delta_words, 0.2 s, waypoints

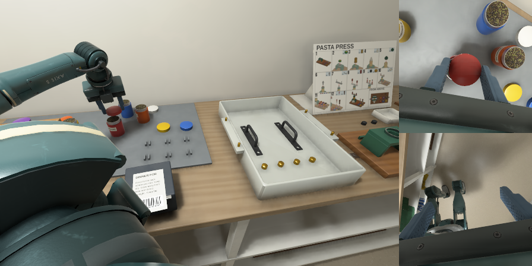R 453 53 -24, 0 100 0, 71 0 -70, 110. L -311 339 562, -13 94 32, 91 -1 41, 51. Base. Head 45 39. Camera 454, 0 63 78, 100 0 0

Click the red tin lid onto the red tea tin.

R right 0 L left 8 down 2 near 6 ccw 2 close 11 B500500500
